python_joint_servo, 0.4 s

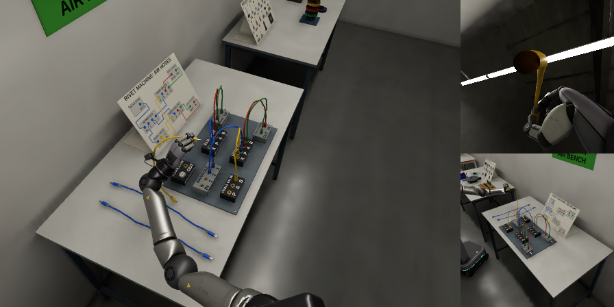R joints 59 31 -112 54 12 -73 105, 220 -707 378, -78 -63 -2, -16 17 97, 2, tips 17 28 90, 15 48 92, 5 38 52, -9 37 47. Torso joints 824. Base. Camera 201 0 1118, -9 -65 -76, -99 9 4
arm.servo_j([1.029, 0.543, -1.949, 0.936, 0.201, -1.266, 1.835])
arm.gripper.move(0.002)
arm.move_thumb(0.017, 0.028, 0.090)
arm.move_index(0.015, 0.048, 0.092)
arm.move_middle(0.005, 0.038, 0.052)
arm.move_ring(-0.009, 0.037, 0.047)
torso.move(0.824)
base.move(0.000, 0.000, 0.000)

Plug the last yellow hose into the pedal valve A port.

arm.servo_j([1.047, 0.474, -1.822, 1.042, 0.343, -1.230, 1.967])
arm.gripper.move(0.000)
arm.move_thumb(0.018, 0.053, 0.071)
arm.move_index(0.021, 0.024, 0.070)
